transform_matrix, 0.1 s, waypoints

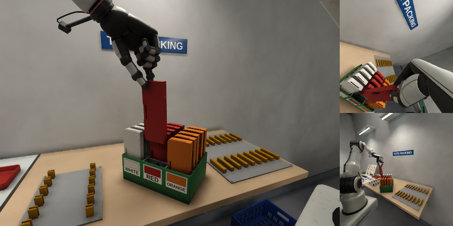R 586 122 366, -34 -23 -91, 34 -93 11, 4, tips 22 48 177, 23 84 178, 10 64 89, -14 61 80, -31 59 72. Base. Camera 146 399 395, 74 -62 -24, -64 -77 2
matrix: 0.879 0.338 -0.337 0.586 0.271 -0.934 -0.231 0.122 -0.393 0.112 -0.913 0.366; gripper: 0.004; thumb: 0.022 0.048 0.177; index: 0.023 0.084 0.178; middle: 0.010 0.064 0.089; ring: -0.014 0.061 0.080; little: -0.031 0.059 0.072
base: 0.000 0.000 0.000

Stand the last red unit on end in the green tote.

matrix: 0.861 0.358 -0.362 0.586 0.303 -0.932 -0.201 0.122 -0.409 0.063 -0.911 0.326; gripper: 0.000; thumb: 0.027 0.076 0.167; index: 0.027 0.057 0.168; middle: 0.010 0.064 0.090; little: -0.031 0.059 0.074
